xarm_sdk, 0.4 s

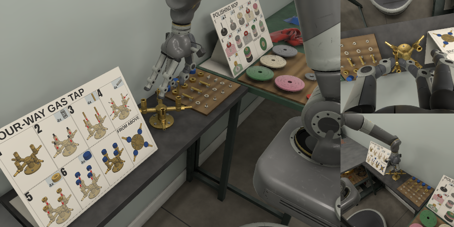R 547 -60 172, 1 6 -100, 21 98 6, 4, tips 0 -16 175, 30 95 176, 0 11 177, -30 105 172. Base. Camera 8 666 727, 49 -62 -61, -79 -62 0
arm.set_servo_cartesian([547.0, -60.0, 172.1, 176.6, 0.1, 168.1])
arm.set_gripper_position(24)
arm.move_thumb(0.0, -16.3, 174.9)
arm.move_index(30.3, 94.8, 176.5)
arm.move_middle(0.0, 11.3, 177.4)
arm.move_ring(-30.3, 104.9, 172.3)
base.move(0.0, 0.0, 0.0)

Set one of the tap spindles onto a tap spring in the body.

arm.set_servo_cartesian([548.9, -59.7, 174.0, 176.6, 0.1, 184.4])
arm.set_gripper_position(2)
arm.move_thumb(0.0, -4.4, 169.7)
arm.move_index(30.3, 94.7, 176.6)
arm.move_middle(0.0, -7.0, 169.3)
arm.move_ring(-30.3, 107.8, 170.3)
base.move(-0.1, 0.0, 0.0)
